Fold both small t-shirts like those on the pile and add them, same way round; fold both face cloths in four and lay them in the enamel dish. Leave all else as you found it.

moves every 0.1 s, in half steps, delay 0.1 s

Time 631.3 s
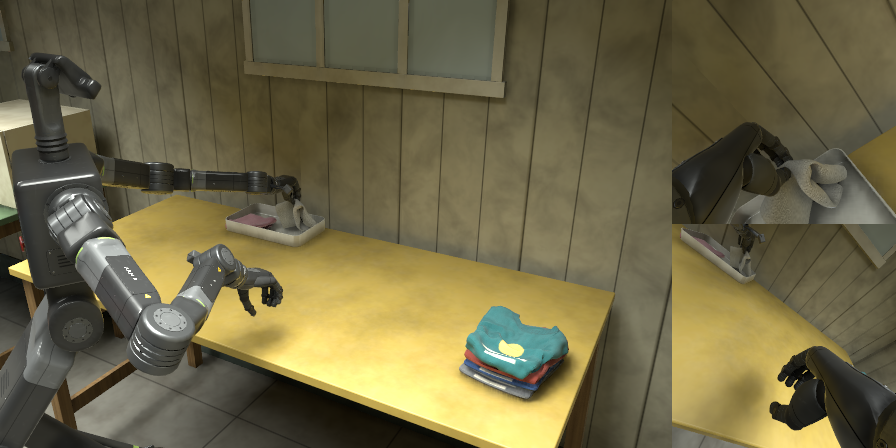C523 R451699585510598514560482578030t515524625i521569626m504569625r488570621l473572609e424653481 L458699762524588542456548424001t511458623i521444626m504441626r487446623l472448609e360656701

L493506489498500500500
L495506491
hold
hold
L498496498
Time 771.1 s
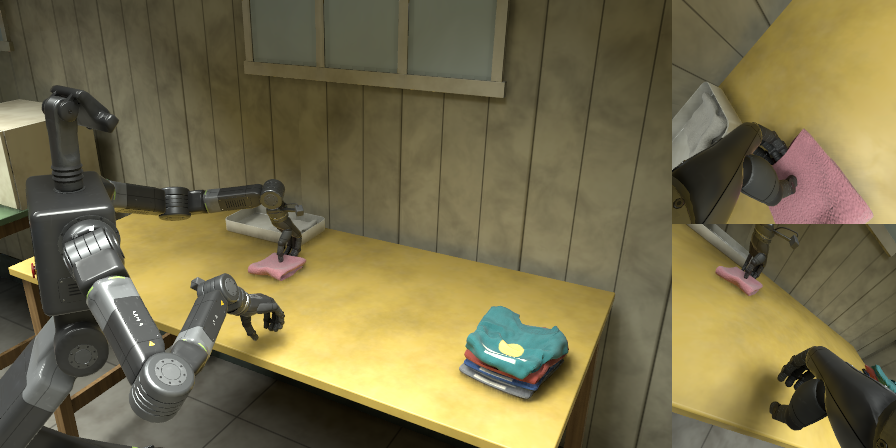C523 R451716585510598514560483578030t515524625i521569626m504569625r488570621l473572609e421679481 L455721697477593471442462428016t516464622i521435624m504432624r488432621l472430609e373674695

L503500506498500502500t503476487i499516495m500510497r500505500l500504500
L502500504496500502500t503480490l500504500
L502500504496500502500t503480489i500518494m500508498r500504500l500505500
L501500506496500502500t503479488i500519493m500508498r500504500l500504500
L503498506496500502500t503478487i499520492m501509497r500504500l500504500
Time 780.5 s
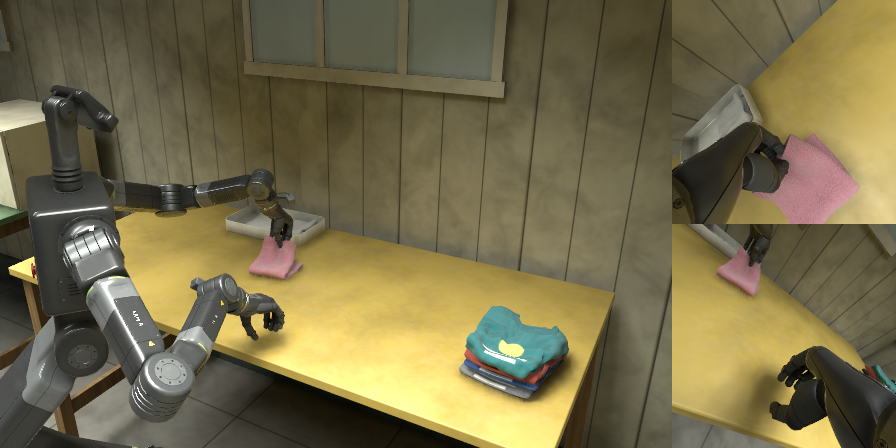C523 R451716585510598514560483578030t515524625i521569626m504569625r488570621l473572609e421679481 L452710695485596478448473419000t514448619i521442626m503442625r488448622l473446609e369673699

L504514512492500503500
L501514510493500505500
L503514508493500505500
L503512506493500505500
L501510504493500505500
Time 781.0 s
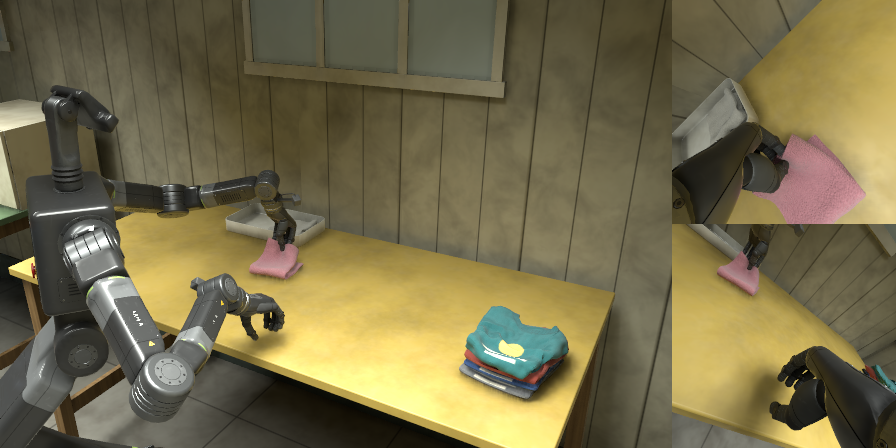C523 R451716585510598514560483578030t515524625i521569626m504569625r488570621l473572609e421679481 L453714697481594471449465421000t514448619i521442626m503442625r488448622l473446609e371673697

L498508502494500503500
hold
L498502500
hold
hold
hold
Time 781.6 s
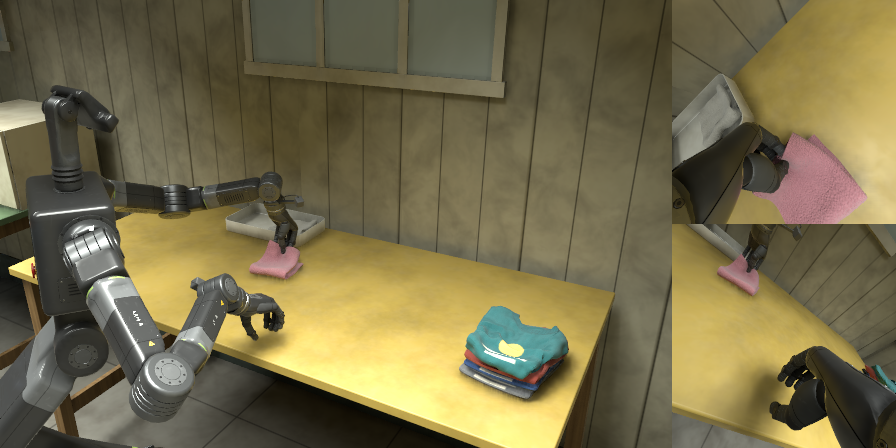C523 R451716585510598514560483578030t515524625i521569626m504569625r488570621l473572609e421679481 L453716698480592468450462422000t514448619i521442626m503442625r488448622l473446609e372673697

L496492499
L496488497502500500500
L495486495504500498500
L495486493506500497500
L495486493505502495500e493494509
L495484493505502495500
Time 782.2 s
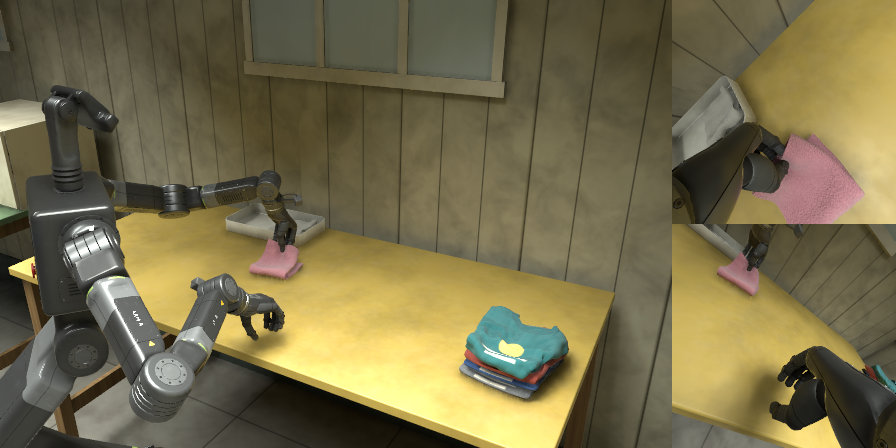C523 R451716585510598514560483578030t515524625i521569626m504569625r488570621l473572609e421679481 L452713696481594471449465421000t514448619i521442626m503442625r488448622l473446609e370672698

L495482493507502495500
L495482491507502495500
L493482489507502495500
L492480487507502495500
L490478487509502495500
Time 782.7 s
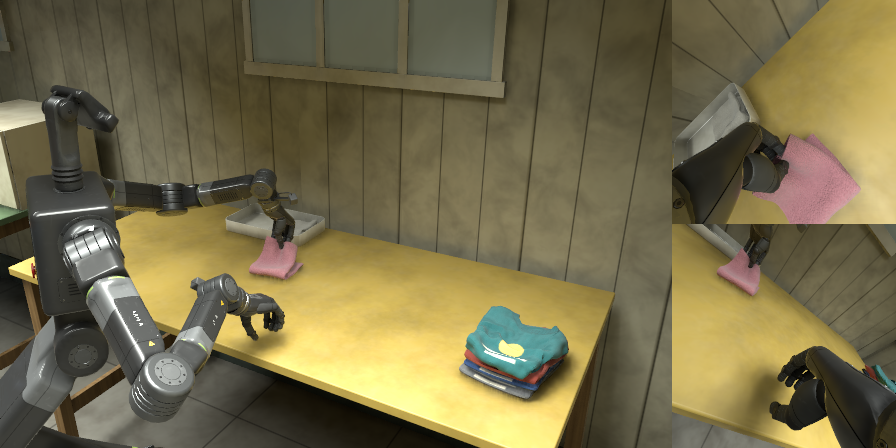C523 R451716585510598514560483578030t515524625i521569626m504569625r488570621l473572609e421679481 L452710694485596477446472420000t514448619i521442626m503442625r488448622l473446609e369672700

L490478487509502495500
L490480485509502493500
L490484481507504493500
L487490479507504495500
L487494477506504497500
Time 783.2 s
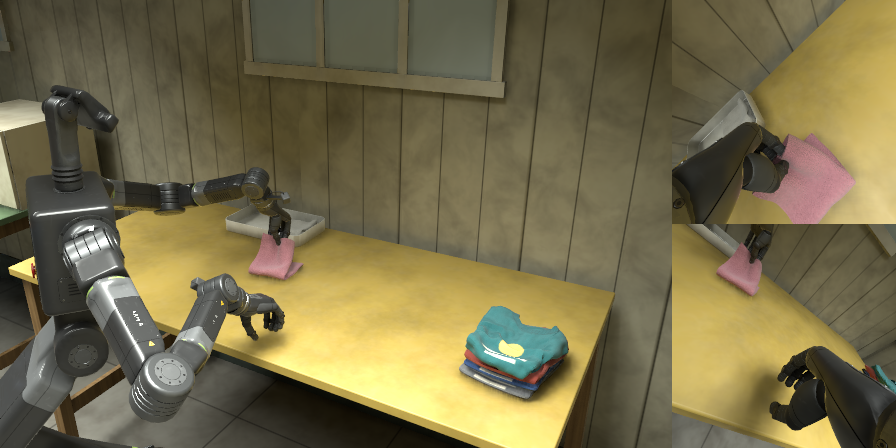C523 R451716585510598514560483578030t515524625i521569626m504569625r488570621l473572609e421679481 L450705691490598485443482420000t514448619i521442626m503442625r488448622l473446609e366672701

L487500477
L489504479
L495512489496502502500
L498518498493502505500
L501522506491500507500
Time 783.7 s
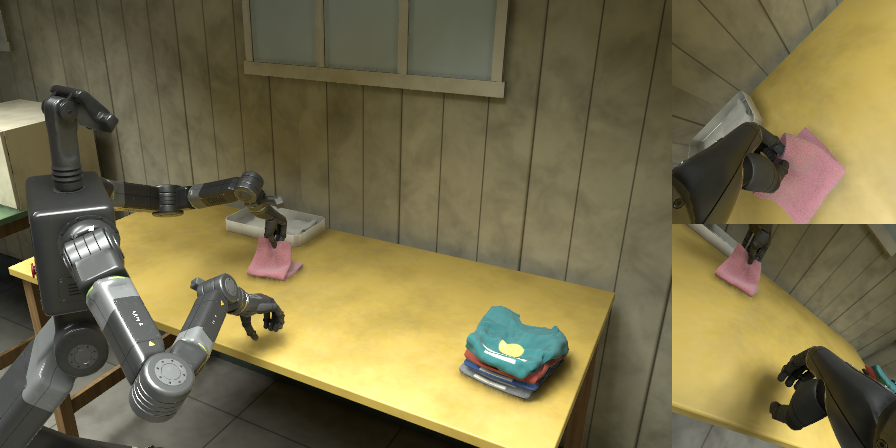C523 R451716585510598514560483578030t515524625i521569626m504569625r488570621l473572609e421679481 L448707686489598486441482421000t514448619i521442626m503442625r488448621l473446609e366674700

L503522508489500507500
L503518508489500505500
L504516512491500505500
L506514513493498505500
L506512515493498505500
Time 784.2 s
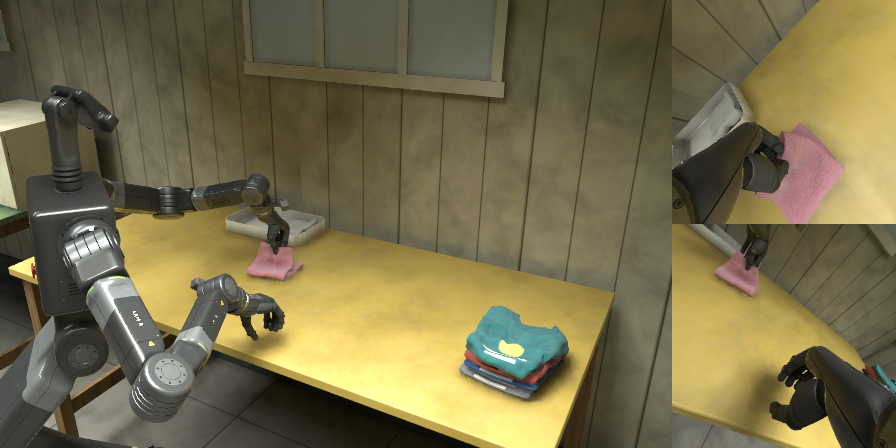C523 R451716585510598514560483578030t515524625i521569626m504569625r488570621l473572609e421679481 L449712688483596477443472423000t514448619i521442626m503442625r488448621l473446609e367675699

L506510515493498505500
L506510515493498505500
L506510513495498505500
L504510512494498503500
L504508512494498503500
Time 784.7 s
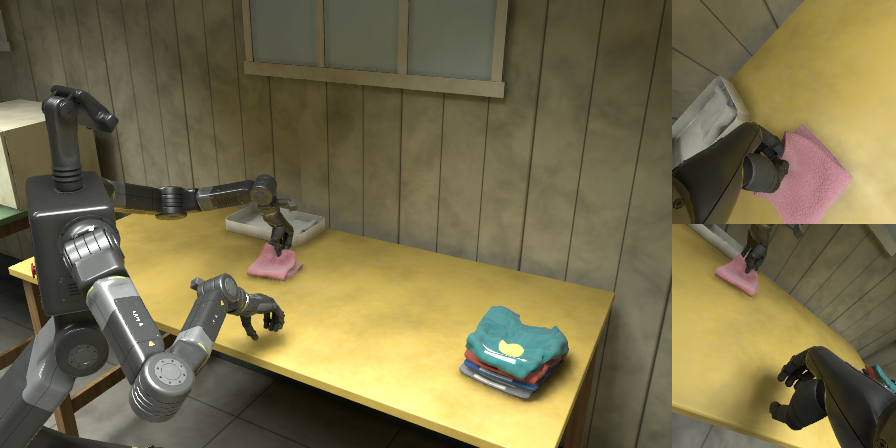C523 R451716585510598514560483578030t515524625i521569626m504569625r488570621l473572609e421679481 L451716691479593471446464424000t514448619i521442626m503442625r488448621l473446609e369675698

L504508512494498503500
L503506510496498502500
L501504508496498502500
L501500504498500502500
hold
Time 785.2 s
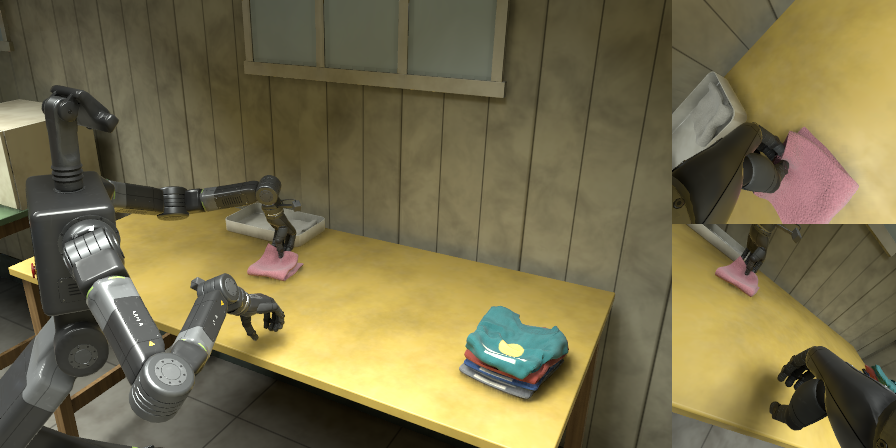C523 R451716585510598514560483578030t515524625i521569626m504569625r488570621l473572609e421679481 L452718694477591467448460425000t514448619i521442626m503442625r488448621l473446609e371674697

L498498500
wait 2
L498500500t506479487i498521490m502511495r500499500l499499500
Lt503496498i499510496m502503498r500493501l499493500
L498500502t501517504i498496499m501494499r500488500l499487500
L501500504t499525506i497491500m500491500r500486500
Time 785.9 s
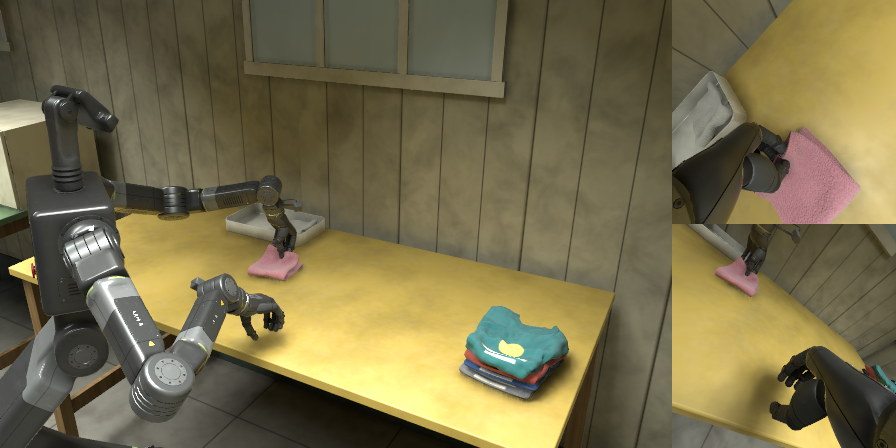C523 R451716585510598514560483578030t515524625i521569626m504569625r488570621l473572609e421679481 L452718694477592467448460425000t515449619i524441626m504442626r487444622l472442609e371674697

L501500504502500498500t501529506i497491500m500491500l500492500
L501498506504500498500t500517502i499493500l501495500
L501498508504498498500t500504500m500499500
L504498512505496495500
L506498513505496495500
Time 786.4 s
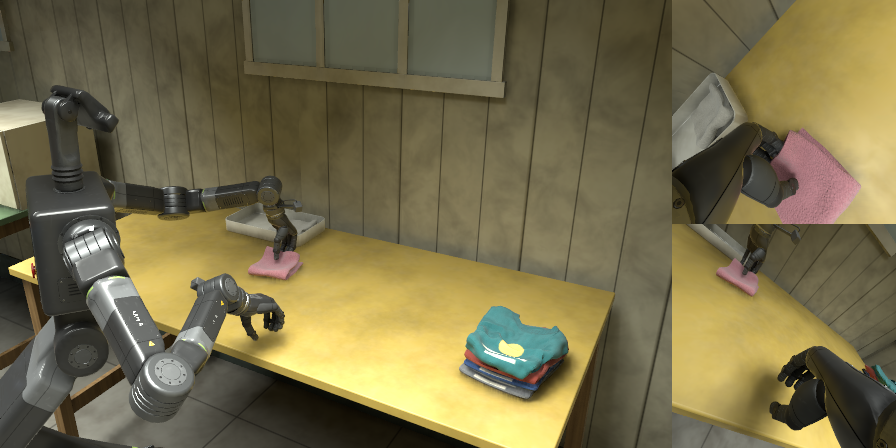C523 R451716585510598514560483578030t515524625i521569626m504569625r488570621l473572609e421679481 L452718695478592468448461424030t515476624i521432625m504432625r487433622l472431609e371674697

L504498514505498495500
L506496515507498495500t500499500
L506496517509496495500i500500501
L507496519509496493500
L507496519511498493500
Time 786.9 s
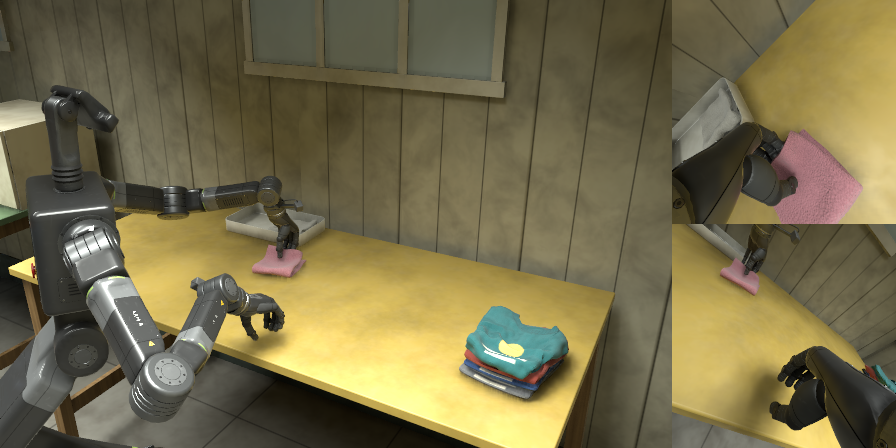C523 R451716585510598514560483578030t515524625i521569626m504569625r488570621l473572609e421679481 L455718700483595474449469420027t515474624i521432625m504433625r487432622l473430609e371674697

L507496519511498493500i500501500
L508494517513498492500e497492506
L504488514513496492500
L501480508513498492500
L498472502511498493500
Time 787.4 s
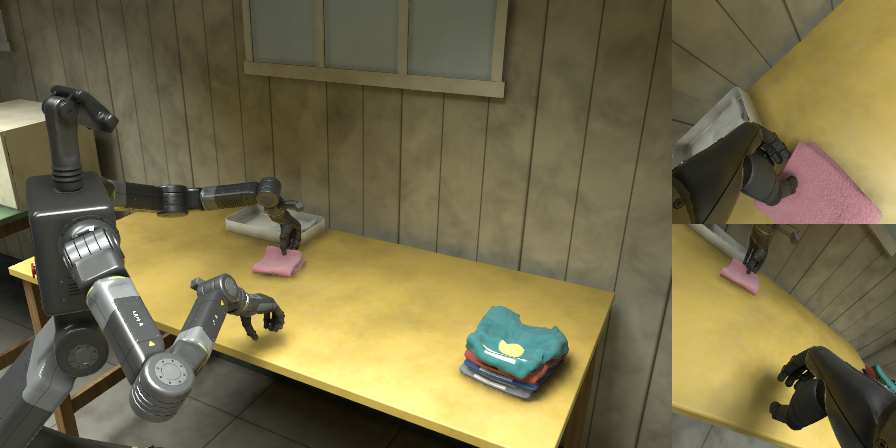C523 R451716585510598514560483578030t515524625i521569626m504569625r488570621l473572609e421679481 L457717704490598484449482416026t515474624i521433626m504433625r487432622l473430609e370673699

L498466500511498493500
L498464498509498493500
L495466495509498493500
L493468489509498495500
L490470483509498495500
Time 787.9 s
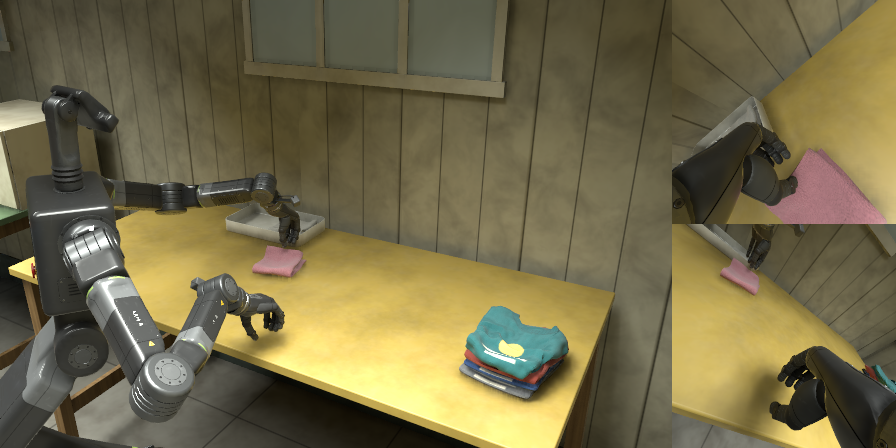C523 R451716585510598514560483578030t515524625i521569626m504569625r488570621l473572609e421679481 L457709704497600493449493414026t515474624i521433626m504433625r487432622l473430609e368671700

L489472479509498495500
L487478477509498495500
L487484477508498497500
L487488479506498497500
L489490477506498497500
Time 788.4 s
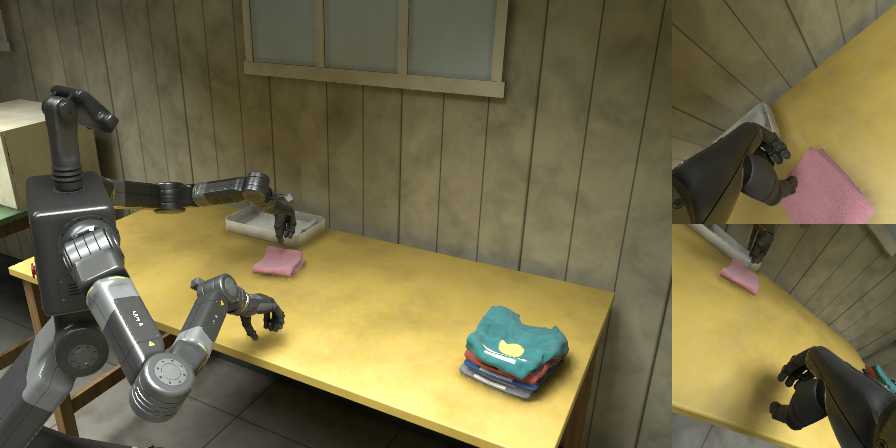C523 R451716585510598514560483578030t515524625i521569626m504569625r488570621l473572609e421679481 L455703699501600501451502413026t515474624i521433626m504433625r487432622l473430609e367671701

L487492477506498497500
L487494477504498498500
L487496479504496498500
L490496481
L490498483502498500500
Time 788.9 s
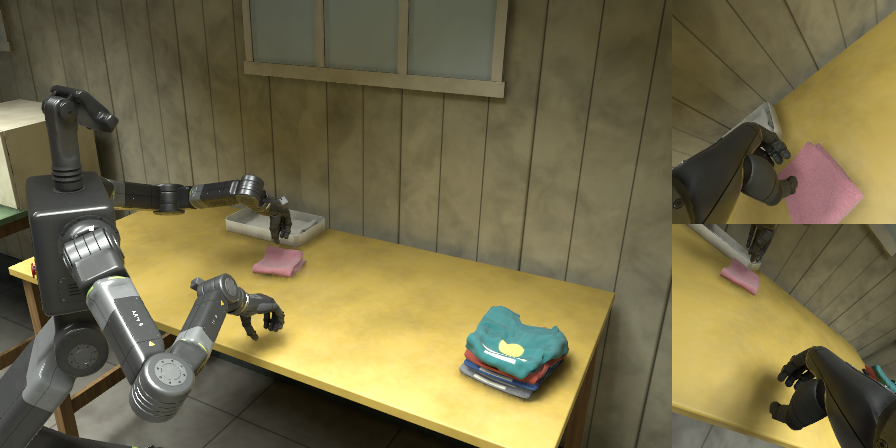C523 R451716585510598514560483578030t515524625i521569626m504569625r488570621l473572609e421679481 L452702694503600506453507412026t515474624i521433626m504433625r487432622l473430609e367673700

L493498491
hold
hold
L495500495502498498500t500503500i500497500m500497500r500497500l500497500
L493500489504498498500t500504500i500495500m500495500r500495500l500495500
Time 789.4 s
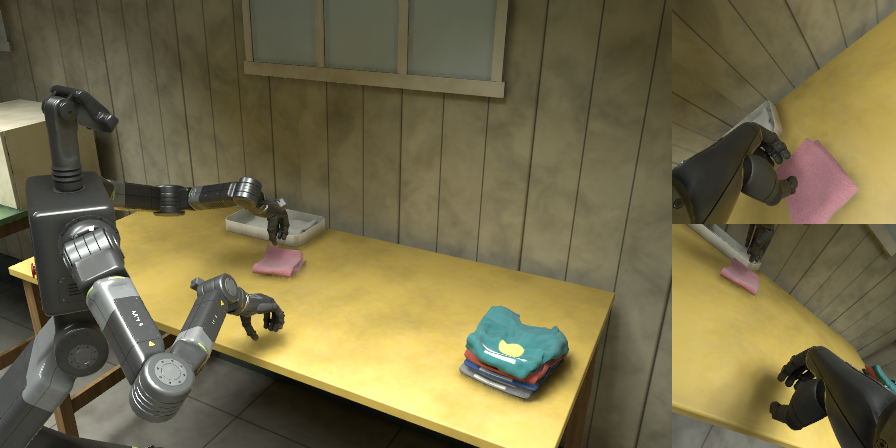C523 R451716585510598514560483578030t515524625i521569626m504569625r488570621l473572609e421679481 L451702692504600507454508411027t515474624i521432626m504432625r487432622l473430609e367673700

L492502485506496497500t500504500
L492502485508494497500
L490506483507494495500
L490508481507494495500e501504496
L490512481506494497500
